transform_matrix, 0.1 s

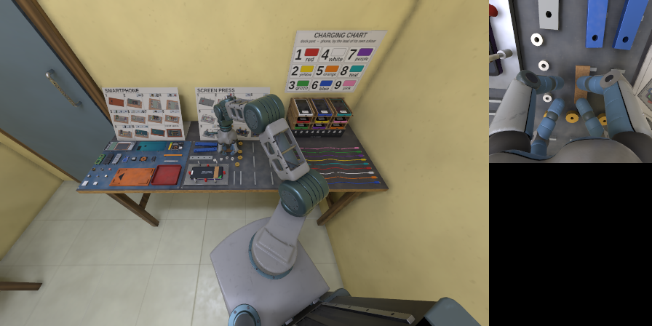R 609 -70 31, -1 0 -100, 39 -92 0, 34, tips 0 -27 157, 27 0 158, 0 27 157, -27 0 157. Base. Head -27 52. Camera 7 129 718, 55 -28 -79, -45 -89 0
matrix: 0.921 0.389 -0.005 0.609 0.389 -0.921 0.000 -0.070 -0.005 -0.002 -1.000 0.031; gripper: 0.034; thumb: 0.000 -0.027 0.157; index: 0.027 0.000 0.158; middle: 0.000 0.027 0.157; ring: -0.027 0.000 0.157
base: 0.000 0.000 0.000
head: -0.463 0.907

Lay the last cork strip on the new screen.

matrix: 0.921 0.390 -0.005 0.616 0.390 -0.921 -0.001 -0.072 -0.005 -0.001 -1.000 0.030; gripper: 0.035; middle: 0.000 0.028 0.157; ring: -0.028 0.000 0.157
